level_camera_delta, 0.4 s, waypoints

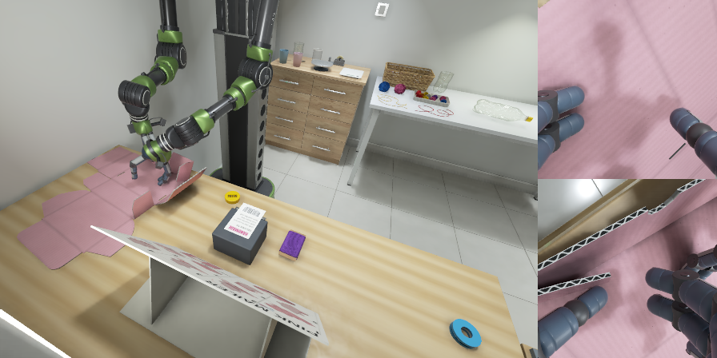R -403 564 774, 25 92 -30, 59 -39 -70, 29, tips 0 -24 144, 12 22 146, -12 22 146. L -388 583 668, -42 90 -14, -85 -44 -30, 66, tips 0 42 146, 12 -41 147, -12 -41 146. Base. Camera 619, 5 64 77, 100 -7 0

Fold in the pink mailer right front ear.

R468451482486521491523t500487502i500511501m500511501 L503515503499501502519t500499500i500480500m500482501 B500500500
